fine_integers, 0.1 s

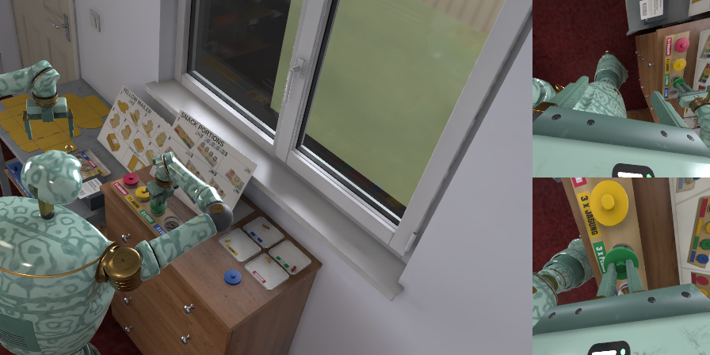R 495 -128 1037, 7 17 -98, 89 -46 -1, 18. L 339 175 1331, 0 0 -100, 61 -79 0, 110. Base. Camera -742 -743 2404, 74 15 -65, 32 -93 16
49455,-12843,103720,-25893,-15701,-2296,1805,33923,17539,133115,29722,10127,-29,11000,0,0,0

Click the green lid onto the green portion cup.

49514,-12943,103171,-25894,-15705,-2297,1005,33913,17530,133119,29723,10127,-26,11000,1,-6,-1
